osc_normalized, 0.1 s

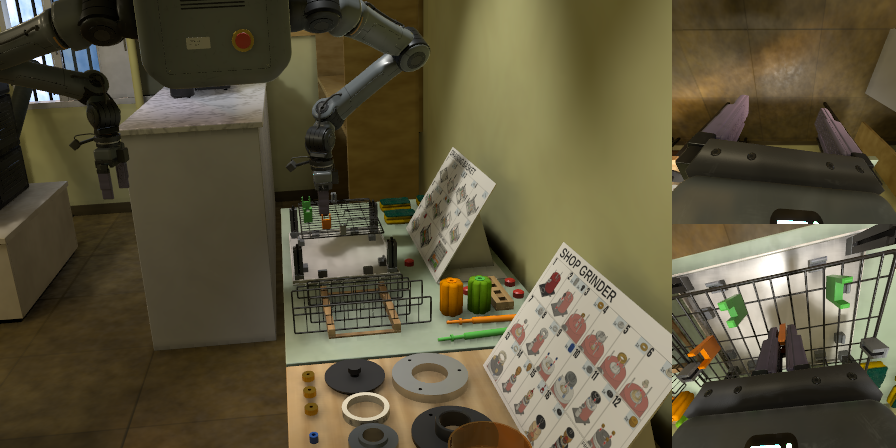R 223 -262 140, 0 0 -100, 100 -10 0, 12. L 250 310 251, 0 0 -100, 96 -28 0, 94. Base. Camera -1559 19 742, 93 -16 -34, -19 -98 -4

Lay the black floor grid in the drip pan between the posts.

[-0.004, 0.005, -0.030, 0.000, 0.000, 0.000, 0.99, 0.000, 0.000, 0.000, 0.000, 0.000, 0.000, -1.00, 0.000, 0.000, 0.000]
